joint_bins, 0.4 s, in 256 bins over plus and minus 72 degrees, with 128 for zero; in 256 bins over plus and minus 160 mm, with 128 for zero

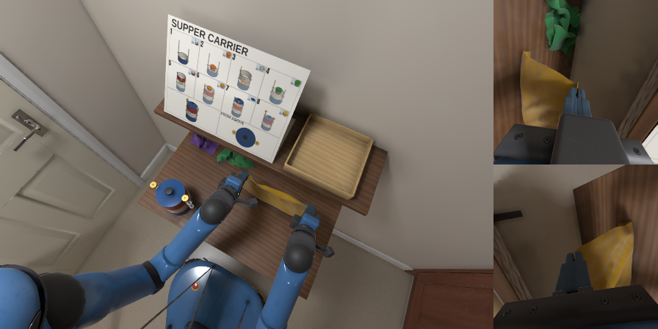R joints -9 0 129 -7 -77 -83, 563 -168 228, 79 0 -61, -61 0 -79, 2. L joints -22 4 125 -17 -79 107, 564 88 228, 79 -1 -61, 61 0 79, 2. Torso joints 692. Base. Camera 293 -51 1037, 36 17 -92, 47 -88 2

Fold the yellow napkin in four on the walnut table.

127 121 130 128 121 129 8 126 121 130 131 121 130 8 128 128 128 128
